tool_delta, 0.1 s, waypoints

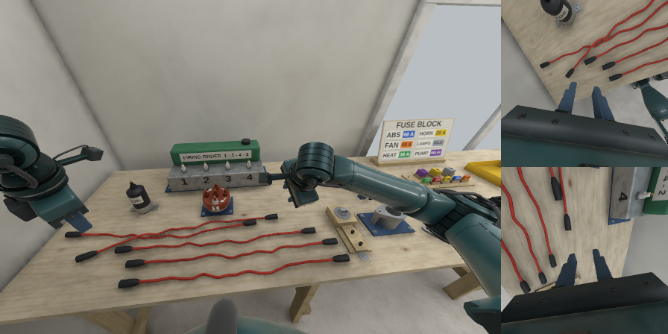R 116 347 361, 0 85 52, -27 -50 82, 31. L -370 302 228, -20 97 16, 80 26 -55, 30. Base. Camera 505, 0 58 82, 100 0 0

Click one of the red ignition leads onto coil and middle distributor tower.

R512499537518471486500 L484474547501473520500 B500500500
